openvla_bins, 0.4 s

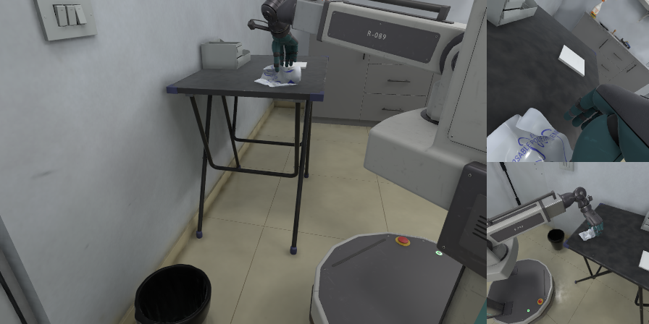R 136 -351 1125, 4 86 51, 40 -48 78, 60, tips 15 10 122, 21 85 123, 4 85 123, -13 86 119, -28 86 105. Camera 1013, -2 -89 -46

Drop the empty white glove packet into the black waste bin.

128 142 136 127 131 130 165 128 128 128 128 128 128 128 128 128 128 128 128 128 128 128
